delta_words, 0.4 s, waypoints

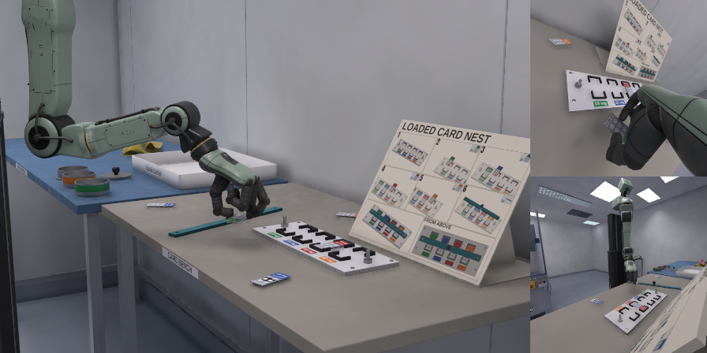R -61 419 1683, 1 100 -1, 96 -2 -27, 16, tips 22 32 129, 23 80 130, 8 53 78, -13 51 69. Base. Camera 1326, 0 19 98, 100 1 0

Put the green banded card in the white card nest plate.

R up 40 tipaway 0 close 3t500500499i500497499m500500500r500499500
